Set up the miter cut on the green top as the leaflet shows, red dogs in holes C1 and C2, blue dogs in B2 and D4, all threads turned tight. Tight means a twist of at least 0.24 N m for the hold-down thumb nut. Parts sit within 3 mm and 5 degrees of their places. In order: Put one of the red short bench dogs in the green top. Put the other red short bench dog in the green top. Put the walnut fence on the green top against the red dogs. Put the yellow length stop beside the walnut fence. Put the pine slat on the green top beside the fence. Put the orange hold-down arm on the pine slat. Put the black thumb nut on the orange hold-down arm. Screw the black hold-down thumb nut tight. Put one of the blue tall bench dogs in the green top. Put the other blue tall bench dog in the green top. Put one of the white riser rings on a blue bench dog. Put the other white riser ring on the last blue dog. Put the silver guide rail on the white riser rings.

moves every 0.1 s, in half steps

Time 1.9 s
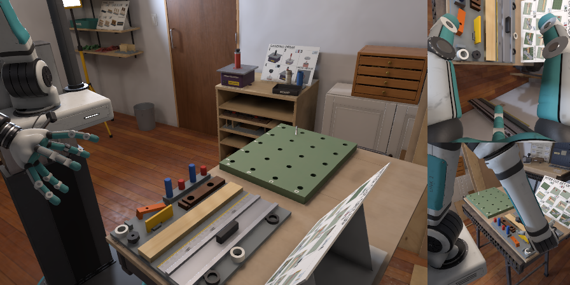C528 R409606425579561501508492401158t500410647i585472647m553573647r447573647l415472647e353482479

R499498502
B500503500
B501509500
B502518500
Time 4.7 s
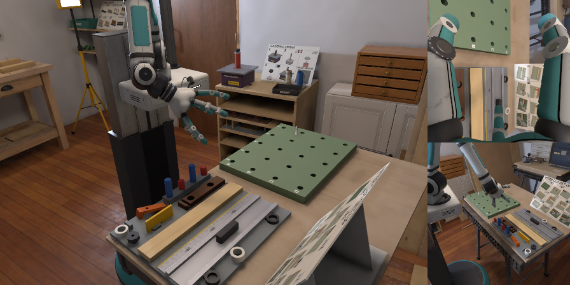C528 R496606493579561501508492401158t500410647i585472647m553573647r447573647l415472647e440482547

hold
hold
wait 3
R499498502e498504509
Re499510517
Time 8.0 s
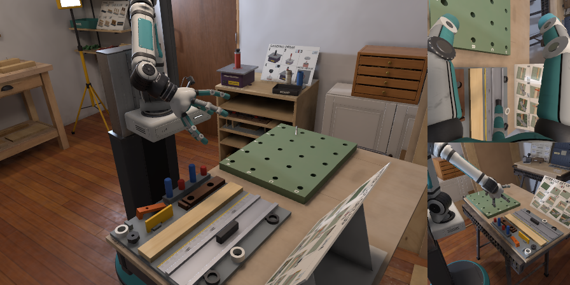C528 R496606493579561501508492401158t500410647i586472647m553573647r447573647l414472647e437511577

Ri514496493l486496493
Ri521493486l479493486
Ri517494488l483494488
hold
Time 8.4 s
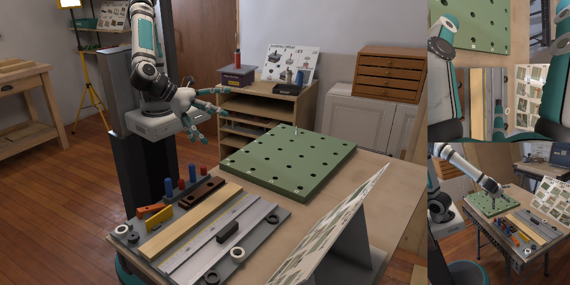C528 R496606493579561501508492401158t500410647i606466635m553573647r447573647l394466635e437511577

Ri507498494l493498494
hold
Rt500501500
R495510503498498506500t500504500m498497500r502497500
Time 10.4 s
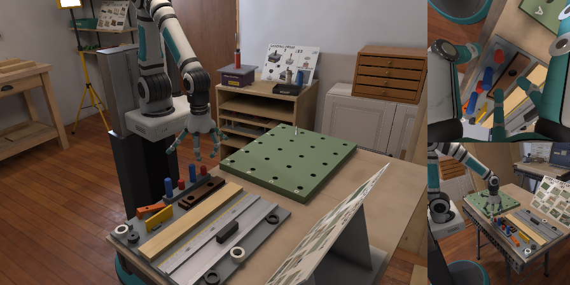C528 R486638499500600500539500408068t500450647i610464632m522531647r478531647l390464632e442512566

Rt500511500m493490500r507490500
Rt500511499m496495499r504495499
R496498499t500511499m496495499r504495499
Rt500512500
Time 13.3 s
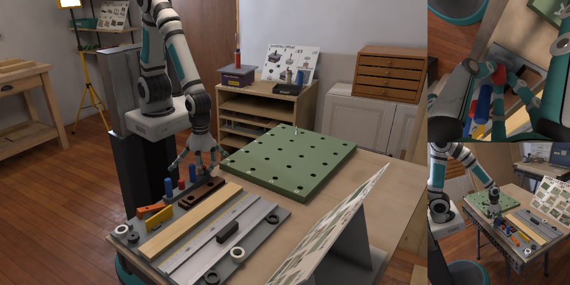C528 R486655499500600500539500408020t500482648i611464631m511514648r490514648l389464631e450514553

Rt500520487i498500501m489485488r511486488l502500501
Rt500527481i495501504m485480484r514481484l505501504
Rt500525483i494502505m486482486r513483486l506502505
R498496499t500521487i495502504m489485489r511486490l505502504
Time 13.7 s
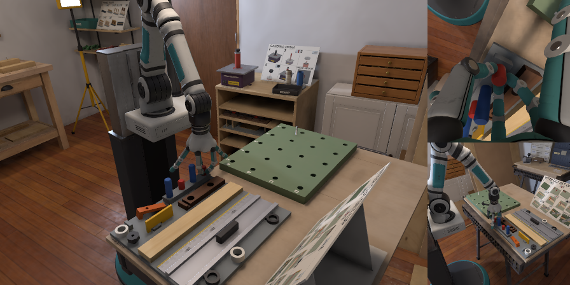C528 R486655499500600500539500408016t500484646i604466637m510513646r491512646l396466637e450514553

R498492499t500519488i497501502l503501502
R499486502i498501501l502501501
R499478502
R497474500
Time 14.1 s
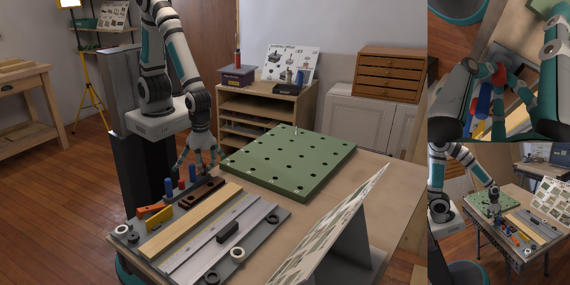C528 R486653499500600500539500408017t500483646i597469642m510513646r490513646l403469642e449514555

R497472500
R498476499
hold
hold
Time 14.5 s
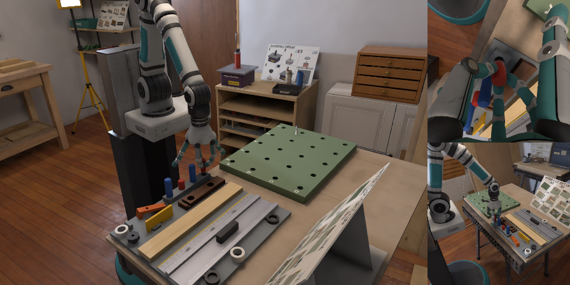C528 R486648499500600500539500408017t500483646i595469643m510513646r490513646l405469643e447513559

hold
hold
R500480503500498497500
R505460504497496498500
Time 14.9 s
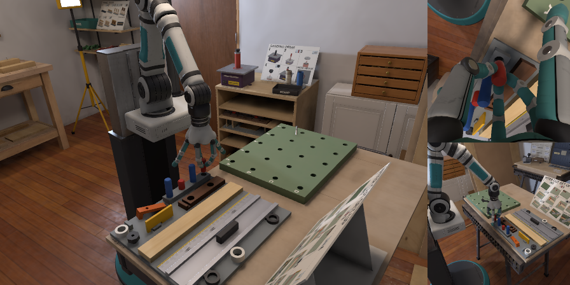C528 R486648499500600500539500408017t500483646i595469643m510513646r490513646l405469643e446513560

R521448509494494495500
R542444515489492491500
R567450525481488485500
R588464534477484477500t500521487i504499497m489483488r511485488l496499497
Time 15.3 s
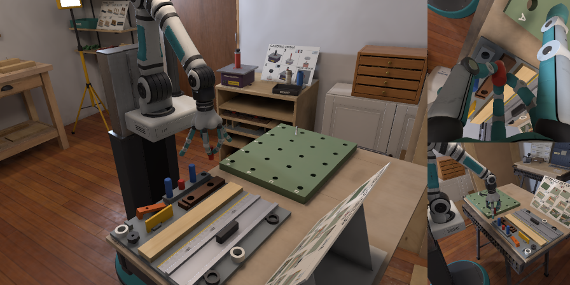C528 R495636502507599491545488412017t500483646i595469643m510513646r490513646l405469643e440511570

R603480541474482469500
R613492541472480465500t500523485m488481486r513483487
R614500542475476464500t500526482m486479484r514481485
R614500542481476467500t500527481m486478483r515480484l495498497
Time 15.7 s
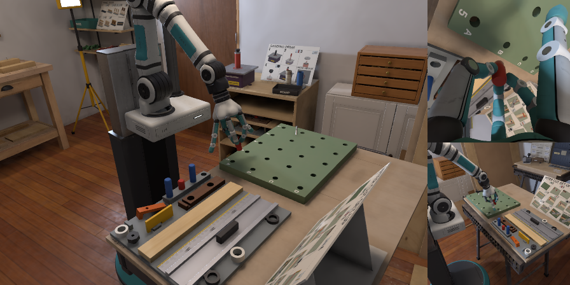C528 R517633509529593476551464422016t500484646i595470643m510513646r491512646l405470643e437511573

R614500542489476476500i505498497
R616500544494474485500
R616500547496474492500
R617500549497474495500
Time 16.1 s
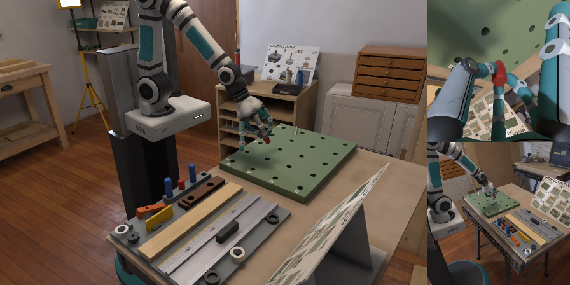C528 R546633520547585476559449437016t500484646i598468641m510513646r491512646l402468641e448512568

R614500552497474495500
R612500556497474498500
R609498559499474502500
R610498562499474507500
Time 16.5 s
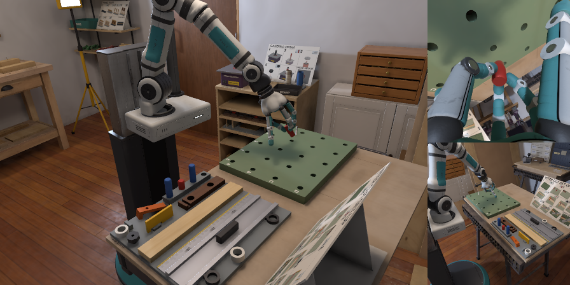C528 R571633532551584484570448451016t500484646i599468641m510513646r491512646l401468641e463515565

R607498565502476520500
R603498564505478532500
R590498557507482536500
R575500550505484535500t500525483m486479484r513481486
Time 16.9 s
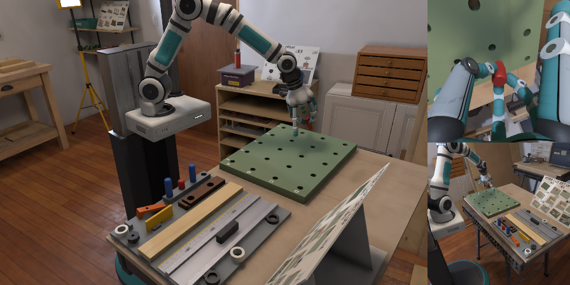C528 R593633546534594493586466462016t500484646i599468641m510513646r491512646l401468641e483524565

R568502546505486532500t500520488m489483489r510486490
R563512543504488531500t500519488m490484489
R561524539503490528500
R554534535503490522500
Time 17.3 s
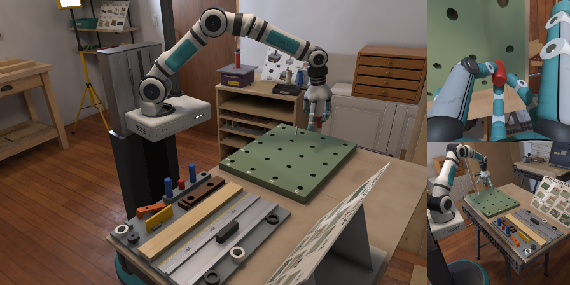C528 R607637556511599498595489470017t500483646i599468641m510513646r491512646l401468641e504541566

R537544527502492517500
R522550517501492511500
R509544507
R502530501500498500500
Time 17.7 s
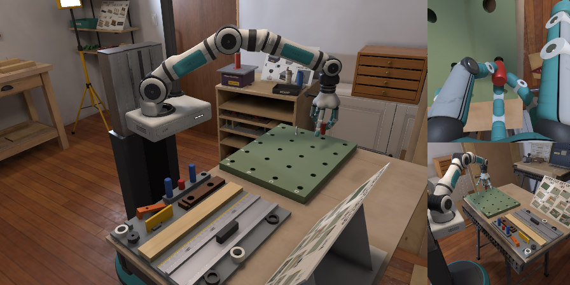C528 R613648560501600499597499475017t500483646i599468641m510513646r491512646l401468641e514555567

R497512500
hold
hold
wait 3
R497494500
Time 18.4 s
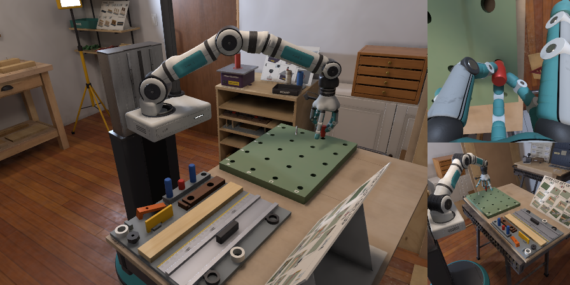C528 R613649560501600499597499475017t500483646i599468641m510513646r491512646l401468641e515556567

hold
hold
hold
R498502496501500498500
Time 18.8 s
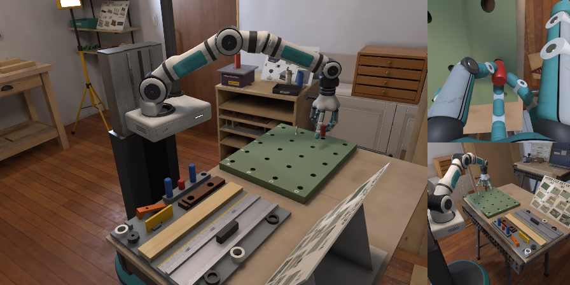C528 R613649560501600499597499475017t500483646i599468641m510513646r491512646l401468641e515556567

R499508492503500500500
R498510493503500500500
R497512498
R494516501
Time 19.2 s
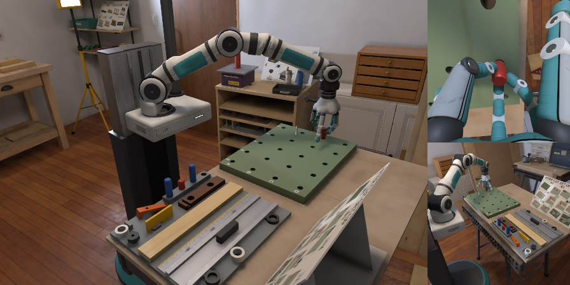C528 R613652559501600501597499475017t500483646i599468641m510513646r491512646l401468641e515557566

R497520500
R497516500
R497510500
R497502500
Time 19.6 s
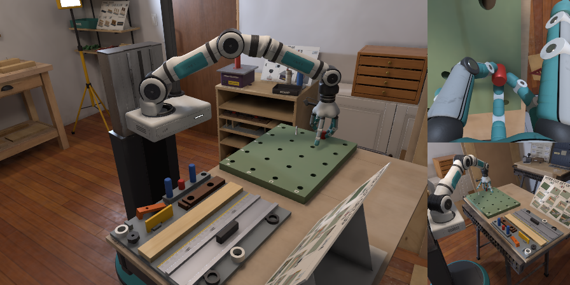C528 R613656559501600501597499475017t500483646i599468641m510513646r491512646l401468641e516559566

hold
Rm490483488r509486490
hold
R497498500t501515491m492487491r507489493
Rt500505498m497495498r503496498
R497500500t500499500i501500500m500501500r500501500l499500500
R497498500m501501500
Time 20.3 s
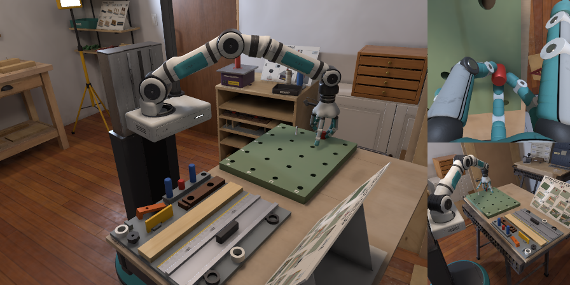C528 R613656559502600501597499475019t500482647i599468641m511514647r490513647l401468641e516559566

Rr500501499
R496496499t500500499m501500499
R496492499t500497500i499500501m502502500r498502500l501500501
R497480500t500493500i504498497m504506500r495507500l496498497
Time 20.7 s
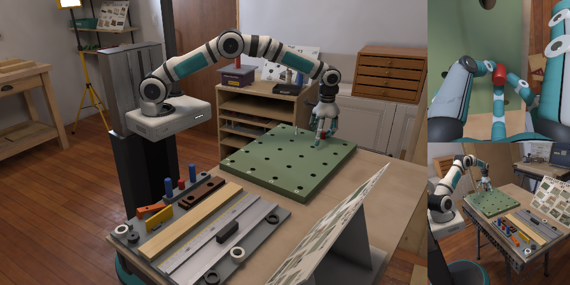C528 R613656559501600501597499475021t500481646i599468640m512515646r489514646l401468640e516558566

R497466500t500492500i509497493l491497493
R492448497500502497500t500496500i506498495r497505500l494498495
R486438492499504494500i510497491m501502500l490497491
R467438477498508486500
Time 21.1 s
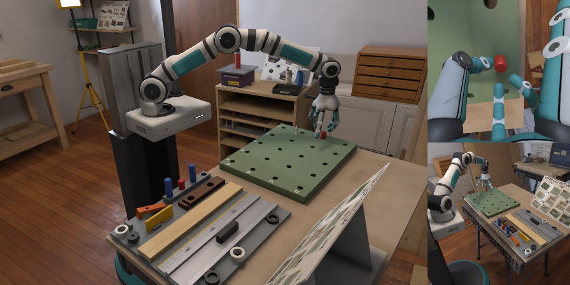C528 R612646558504600500596497474035t500474646i603466637m515521647r485521646l396466637e512552566

R449444462499510479500
R436456452497510472500
R431476448495510468500i506498495l494498495
R429488448493512467500
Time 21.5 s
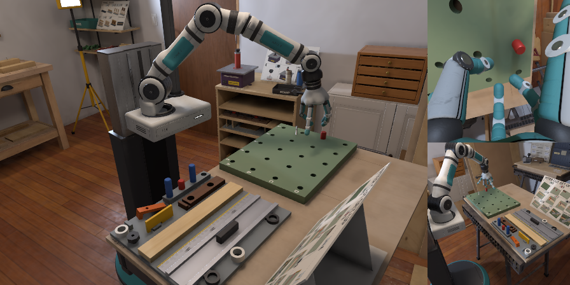C528 R601637548524597497591477467035t500474646i607465634m515521647r485521646l393465634e494532564

R422492441492514465500i505498495l495498495
R411496432490516461500
R402498427490518464500i503499497l497499497
R398498426493520474500i502499498l498499498
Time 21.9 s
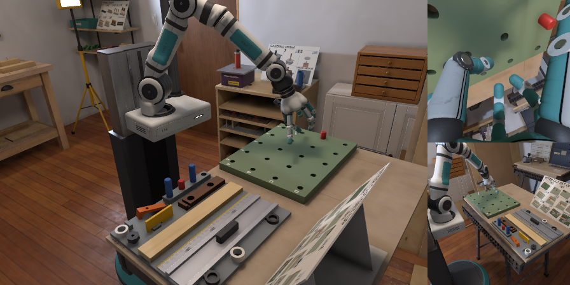C528 R583636533548587487577451459035t500474646i609464632m515521647r485521646l391464632e474520563

R395498427495520483500
R394500428498522496500i504499496l496499496
R391498431500524503500
R390496433502524504500
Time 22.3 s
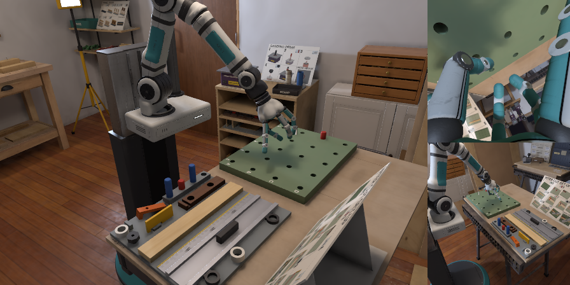C528 R560636518551583477566445448035t500474646i610464631m515521647r485521646l390464631e460515563

R386496435502524504500
R383498438501524506500
R382498442501524506500
R381498444501524506500
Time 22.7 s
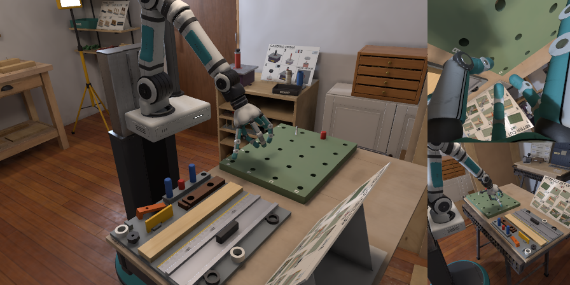C528 R536636505544584470557447437035t500474646i611464631m515521647r485521646l389464631e448512566

R380498445501524508500
R379498450504524511500
R378498451511524519500
R378498451520524526500
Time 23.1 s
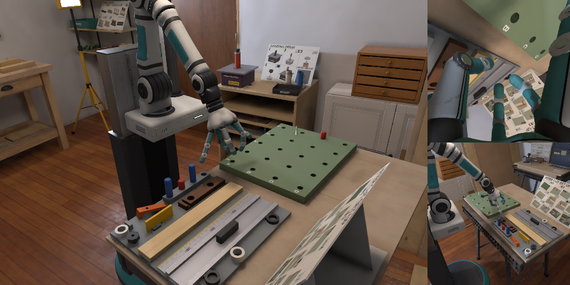C528 R513636495535587466549452428035t500474646i611464631m515521647r485521646l389464631e440511571

R379496450529522531500
R380496448535520533500
R383498451538518530500
R391500454533514523500
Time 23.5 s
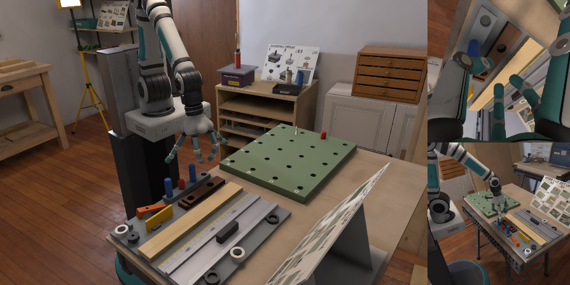C528 R484635484509599486544484411035t500474646i611464631m515521647r485521646l389464631e442512565

R406508461526512516500
R427524473517510511500
R454536484509506507500
R481536492
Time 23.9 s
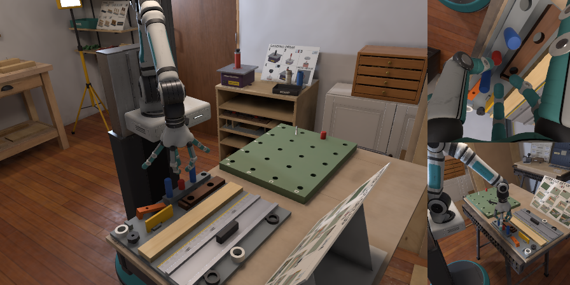C528 R468640479501600500538499408035t500474646i611464631m515521647r485521646l389464631e444513554

R494526498500502503500
R497512500
hold
hold
hold
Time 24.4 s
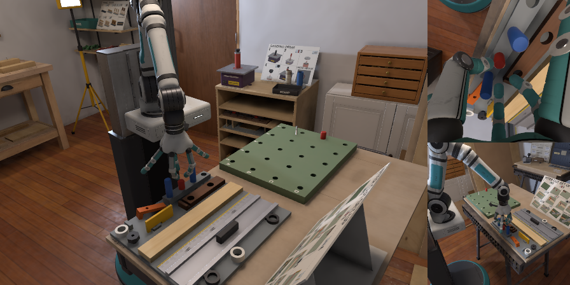C528 R467644478500600500537500407035t500474646i611464631m515521647r485521646l389464631e444514551

hold
hold
R502500501
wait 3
R499514502
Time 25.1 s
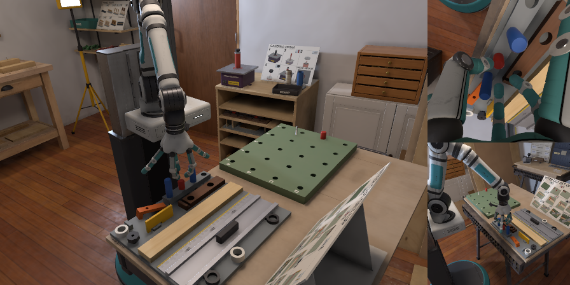C528 R467644478500600500537500407035t500474646i611464631m515521647r485521646l389464631e445514551

R499532502
R499540502
R497540500
R498532499
